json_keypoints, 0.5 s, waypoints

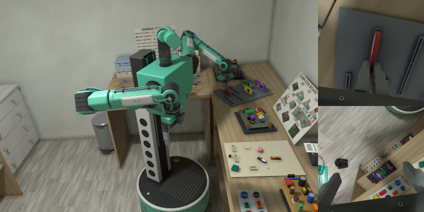R 382 -453 358, 0 0 -100, 0 100 0, 110. L 197 568 46, 0 0 -100, 57 82 0, 6. Base. Camera 932 -1242 1085, -53 68 -51, 82 56 -11
{"right": {"points": [382.7, -453.3, 478.4, 382.4, -518.3, 358.4, 382.5, -388.3, 358.4]}, "left": {"points": [197.1, 567.8, 165.9, 203.9, 578.1, 45.8, 189.2, 557.1, 45.9]}, "base": [0.0, 0.0, 0.000]}

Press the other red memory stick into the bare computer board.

{"right": {"points": [382.4, -453.3, 478.5, 382.2, -518.2, 358.5, 382.3, -388.2, 358.6]}, "left": {"points": [183.0, 640.1, 196.3, 187.9, 647.6, 76.2, 176.4, 631.3, 76.4]}, "base": [0.1, -0.3, 0.000]}
